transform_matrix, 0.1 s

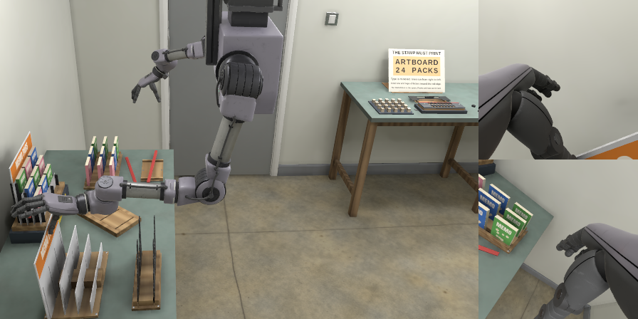R 347 -744 255, 0 0 -100, 100 0 0, 96, tips 15 -12 123, 26 105 124, 5 106 125, -16 106 122, -40 102 103. L 645 241 289, 77 21 -61, -59 -15 -79, 96, tips 13 25 117, 26 -105 124, 5 -106 125, -16 -106 122, -40 -102 103. Base. Camera 229 1448 1189, -14 -86 -50, -99 13 6
right matrix: 0.000 1.000 -0.002 0.347 1.000 0.000 0.001 -0.744 0.001 -0.002 -1.000 0.255; gripper: 0.096; thumb: 0.015 -0.012 0.123; index: 0.026 0.105 0.124; middle: 0.005 0.106 0.125; ring: -0.016 0.106 0.122; little: -0.040 0.102 0.103
left matrix: 0.252 -0.590 0.767 0.645 -0.968 -0.146 0.205 0.241 -0.009 -0.794 -0.608 0.289; gripper: 0.096; thumb: 0.013 0.025 0.117; index: 0.026 -0.105 0.124; middle: 0.005 -0.106 0.125; ring: -0.016 -0.106 0.122; little: -0.040 -0.102 0.103
base: 0.000 0.000 0.000

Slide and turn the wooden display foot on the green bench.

right matrix: 0.000 1.000 0.000 0.349 1.000 0.000 0.001 -0.744 0.001 0.000 -1.000 0.255
left matrix: 0.044 -0.430 0.902 0.656 -0.999 -0.006 0.046 0.239 -0.015 -0.903 -0.429 0.369; gripper: 0.091; thumb: 0.015 -0.001 0.126
